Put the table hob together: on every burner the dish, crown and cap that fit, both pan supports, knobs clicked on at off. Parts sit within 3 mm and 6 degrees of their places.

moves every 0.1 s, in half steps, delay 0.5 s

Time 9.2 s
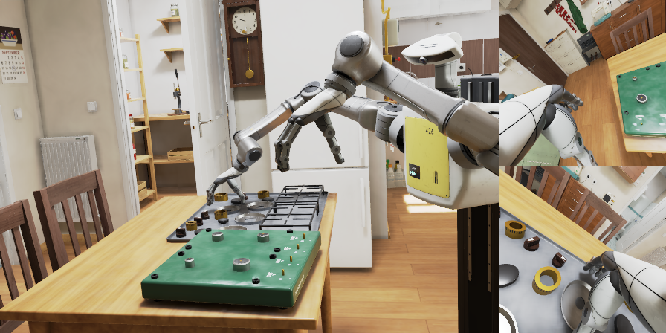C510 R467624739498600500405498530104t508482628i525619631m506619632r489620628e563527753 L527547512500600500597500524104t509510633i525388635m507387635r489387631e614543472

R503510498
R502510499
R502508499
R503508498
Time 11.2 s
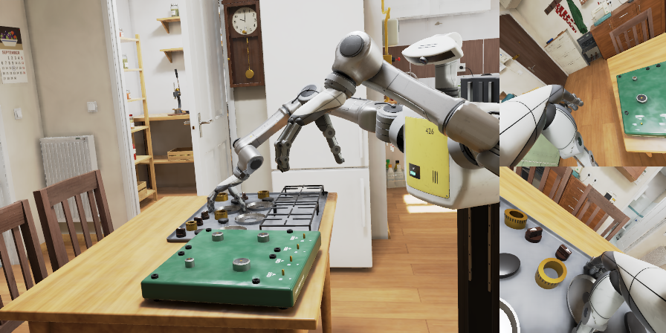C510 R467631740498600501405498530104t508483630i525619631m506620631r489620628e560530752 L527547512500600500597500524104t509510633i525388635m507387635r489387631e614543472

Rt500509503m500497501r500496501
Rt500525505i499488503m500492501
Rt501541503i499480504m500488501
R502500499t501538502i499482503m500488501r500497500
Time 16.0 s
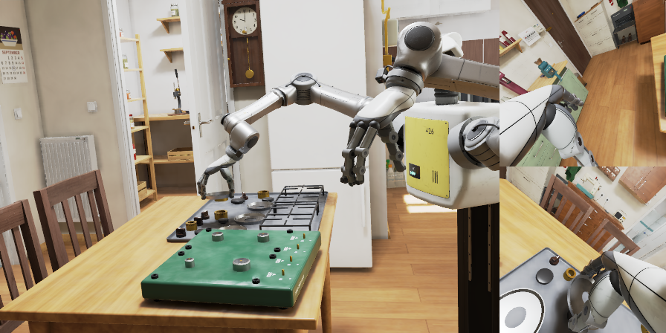C510 R463604690498600502402497518084t511504634i525601637m507607635r489608631e551518739 L552547474500600501582499557104t509510633i525388635m507387635r489387631e654529469

R493484389501492502500t497518500m499492500r501497500 L534502474500492500500
R493488389501492502500t497518500 L521500485
R494488391501492502500t497518500 L512498493500498500500
R494490391501492502500t497518500
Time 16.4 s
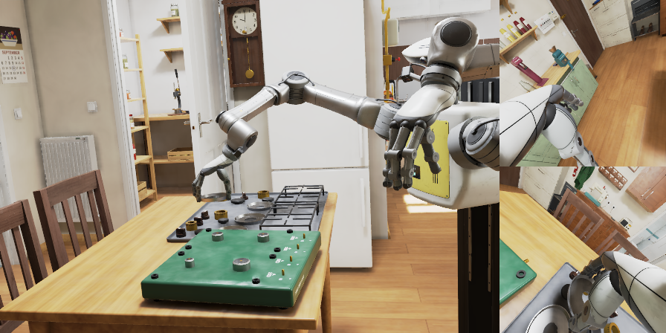C510 R462600667498600503401497513084t511504634i525601637m507607635r489608631e541516727 L566547462500600501573499568104t509510633i525388635m506387635r489387631e674506484

R493490389501492502500t497518500r500496501 L504500500
R493492389501492502500t497518500e473508404
R495494390501492502500t497518500
R495494390499492503500t497519500r501497500
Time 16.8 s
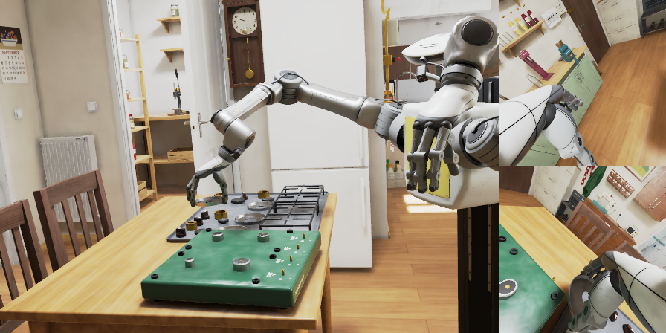C510 R460598644497600504400497507084t511504634i525601637m507607635r489608631e533515710 L571547458500600501570499572104t509510633i525388635m506387635r489387631e679500490

R494498391499492503500t497519500
R494502391501492502500t497519500
R494504391501492502500t497519500r500496501
R494504391499492503500t497518500
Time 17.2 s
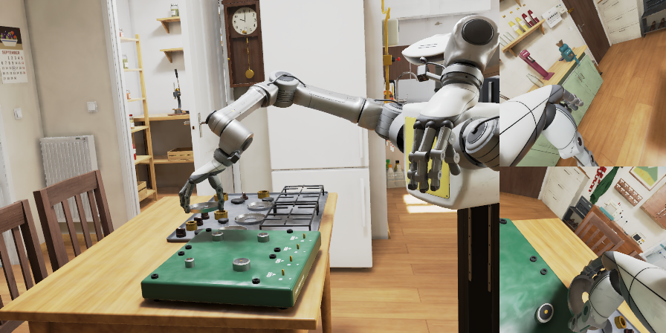C510 R458596617496600505400496501084t511504634i525601637m506607635r489608631e526516687 L572547458500600501570499572104t509510633i525388635m506387635r489387631e680500490

R493510394500492504500t497519500
R495516393500492504500t497519500r501497501
R493524398499494503500t497519500m500492500
R494530407499494503500t496519500
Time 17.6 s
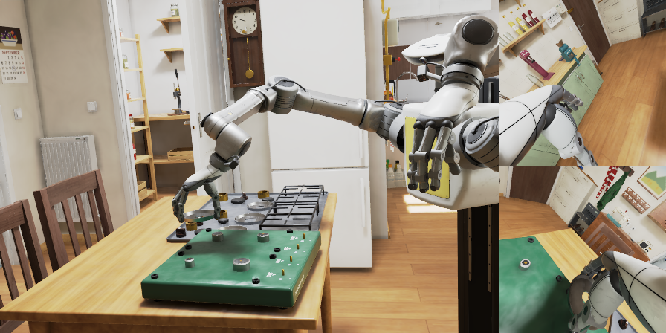C510 R457596597496600505400496496084t511504634i525601637m506607635r489608631e524519672 L572547458500600501570499572104t509510633i525388635m506387635r489387631e680500490

R496536429499494503500t496519500r500498500
R497540457t496519500
R500534481t496519500
R501522497499500503500t496519500r501497500
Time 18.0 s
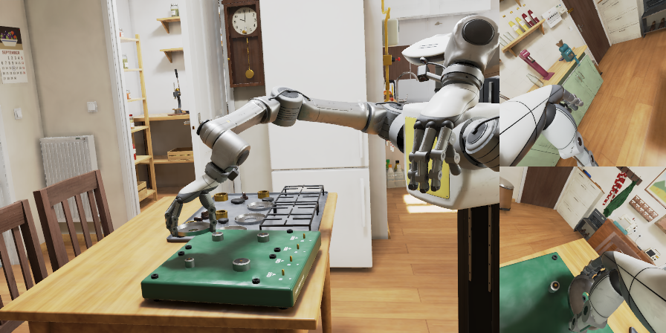C510 R455600571495600506401496490084t511504634i525601637m507607635r489608631e526530645 L572547457500600501570499572104t509510633i525388635m506387635r489387631e680500490

R501510502t496519500
Rt496519500
Rt496519500r500496501 L503500501
Rt496519500
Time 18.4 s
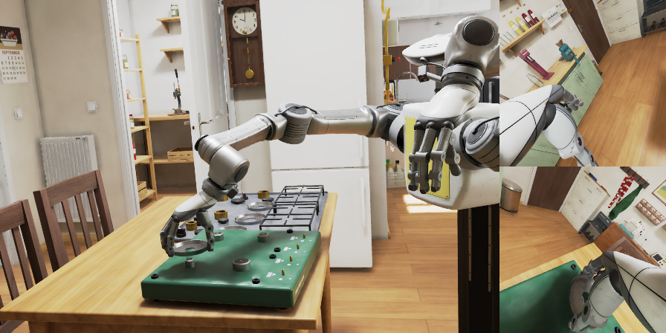C510 R454608560495600506401495487084t511504635i525601637m507607635r489608631e530540633 L572547457500600501570499572104t509510633i525388635m506387635r489387631e680500490

Rt496519500
Rt496519500r500497500
R503498505t496519500
R504498507t496519500 L506498501
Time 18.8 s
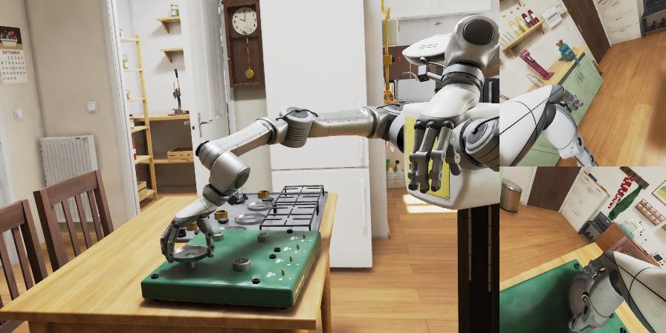C510 R454610560494600506401495487084t511504635i525601637m507607635r490608631e530541632 L572547457500600501570499572104t509510633i525388635m506387635r489387631e680500490

Rt496519500r501496501 L507498503
R503496505t496519500
Rt496519500
Rt496519500r500497501
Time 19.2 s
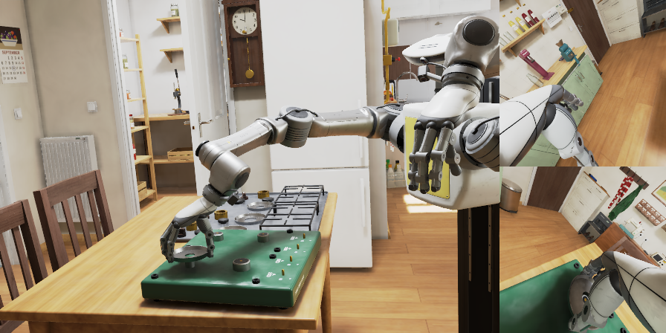C510 R454610560494600506401495487084t511504635i525601637m507607635r489608631e530541632 L572547457500600501570499572104t509510633i525388635m506387635r489387631e680500490

Rt496519500
R501500502t496519500
R499504503503500501500t496519500r501498500
R499508503t496519500
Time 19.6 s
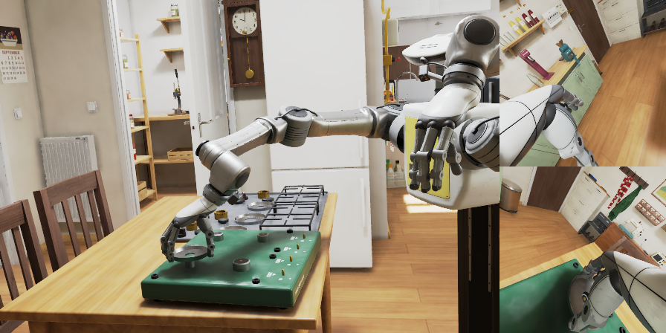C510 R454609560494600506401494487084t511504635i525601637m507607635r490608631e529541633 L572547457500600501570499572104t509510633i525388635m506387635r489387631e680500491

R502508503501500502500t496519500
R504508502t496519500r500497500
R504508502t496519500
R504510502t496519500
R504510502t496519500r500496501
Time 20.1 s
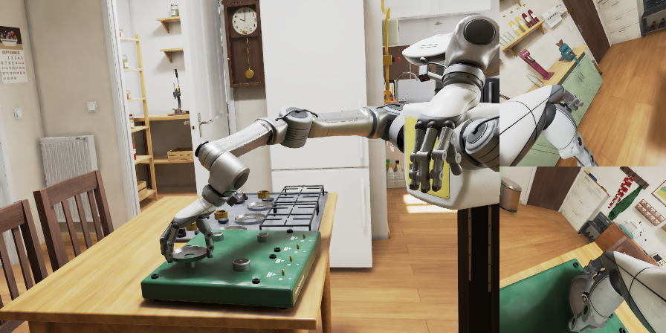C510 R453611560494600507401495487084t511504635i525601637m507607635r490608631e530542632 L572547457500600501570499572104t509510633i525388635m506387635r489387631e680500491

R504510502t496519500
R504508502t496519500
R504508502t496519500r501497501
R504510502t496519500
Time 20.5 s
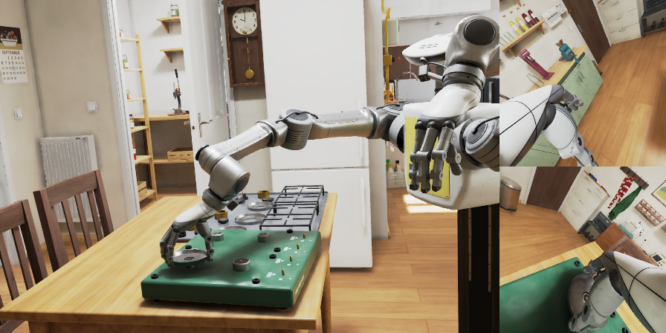C510 R453613561493600507401494487084t511504635i525601637m507607635r489608631e530543632 L572547457500600501570499572104t509510633i525388635m506387635r489387631e680500491

R504498502t496519500
Rt496519500r500498500
Rt496519500
Rt496519500
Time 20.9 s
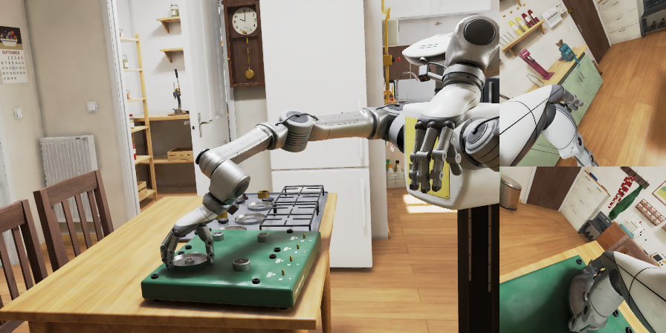C510 R453615561493600507401494487084t511504635i525601637m507607635r489608631e530545632 L572547457500600501570499572104t509510633i525388635m506387635r489387631e680500491

Rt496519500r500497500
Rt496519500
Rt496519500
R504494502t496519500r501496501
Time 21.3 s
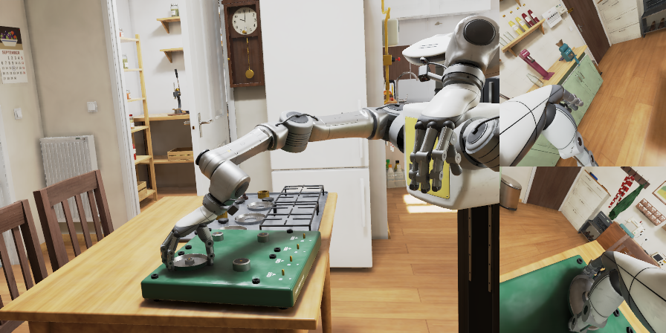C510 R453615561493600507401494487084t511504635i525601637m507607635r489608631e530545631 L572547457500600501570499572104t509510633i525388635m506387635r489387631e680500491

R504490502t496519500
R504486502t496519500
R504486502t496519500r500497500
R504486502t496519500
R503486501t496519500
R503486501t496519500r500496501
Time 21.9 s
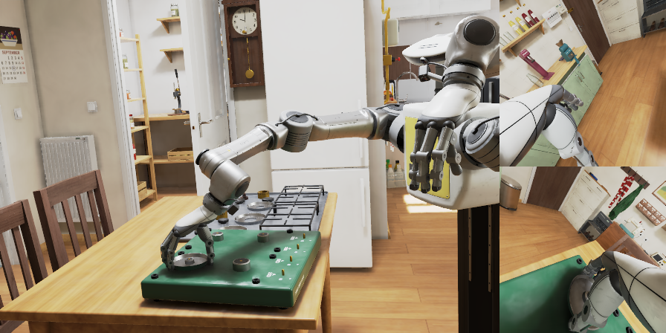C510 R453615561493600507401494487084t511504635i525601637m507607635r490608631e530544632 L572547457500600501570499572104t509510633i525388635m506387635r489387631e680500491

R504490502501498497500t496519500
Rt496519500
R502502503501500497500t496519500r501497501
R502506503t496519500
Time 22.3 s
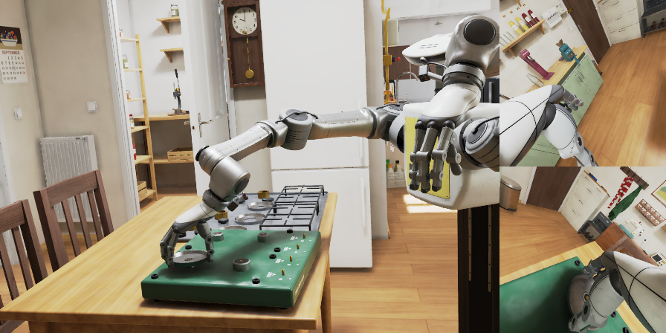C510 R453612561493600507401494487084t511504635i525601637m507607635r489608631e530543632 L572547457500600501570499572104t509510633i525388635m506387635r489387631e680500491

R504508502t496519500
R504510502t496519500r500498500
R504510502t496519500
R504510502t496519500
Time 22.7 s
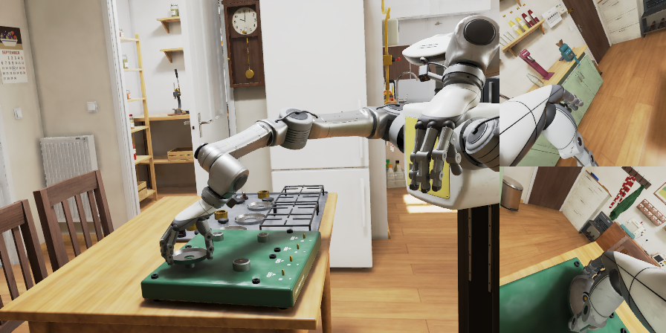C510 R453612561495600507401496486084t511504635i525601637m507607635r489608631e530543632 L572547458500600501570499572104t509510633i525388635m506387635r489387631e680500491

R504508502t496519500r500497501
R504510502t496519500
R502510503t496519500
R502510503t496520500r500498500
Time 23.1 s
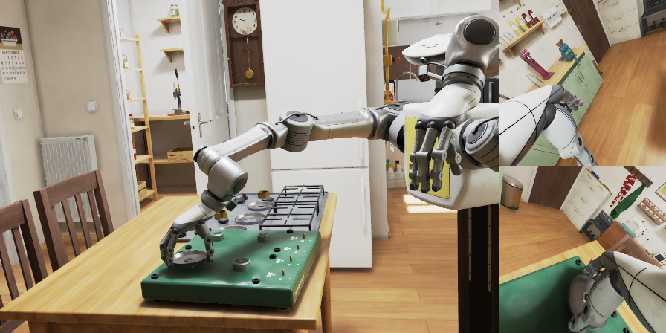C510 R453614561495600507401496486084t511504635i525601637m507607635r490608631e530545631 L572547457500600501570499572104t509510633i525388635m506387635r489387631e680500491

R504498502t496520500
Rt496520500
Rt496519500r501497500
Rt496519500
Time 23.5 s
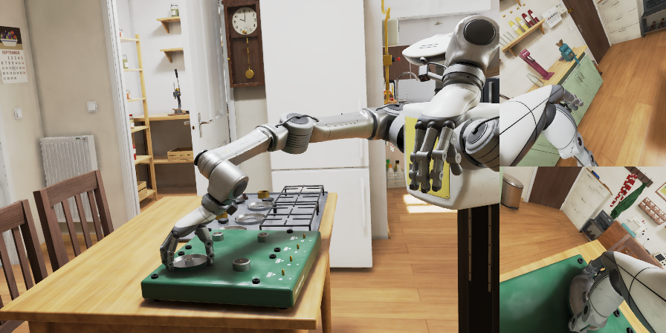C510 R453616561495600507401496486084t511504635i525601637m507607635r489608631e530546631 L572547457500600501570499572104t509510633i525388635m506387635r489387631e680500491

Rt496519500
Rt496519500r500496501
Rt496519500
R502500503t496519500
